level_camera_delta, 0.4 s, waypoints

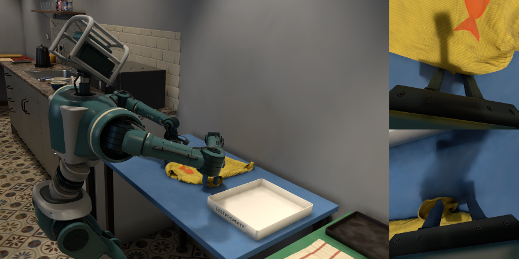R 104 688 1358, 0 100 1, -79 1 -62, 49. L -88 695 1570, -1 100 0, -61 0 -79, 40. Base. Camera 1507, 2 31 95, 100 -5 0

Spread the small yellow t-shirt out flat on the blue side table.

R500504501500500500500 L500504500500500501501 B500500500
